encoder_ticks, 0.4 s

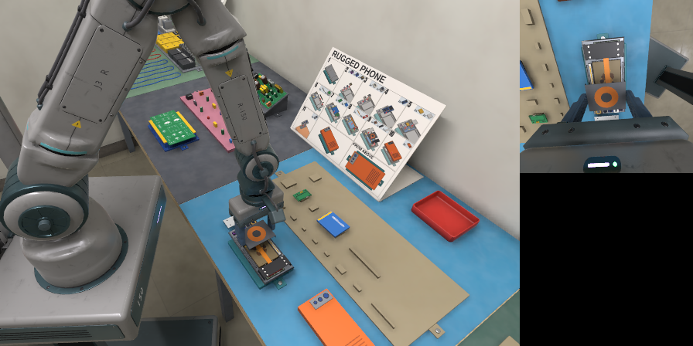R joints -18 31 0 135 1 14 77, 391 107 878, 0 0 -100, -86 -50 0, 70. Torso joints 576. Base. Camera 380 -394 1523, 3 74 -68, 100 -4 0
1841,2401,2045,3585,2061,2209,2920,70,576,0,0,2048

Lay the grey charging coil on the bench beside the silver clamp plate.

1642,2394,2023,3589,2110,2213,3053,60,576,0,0,2048
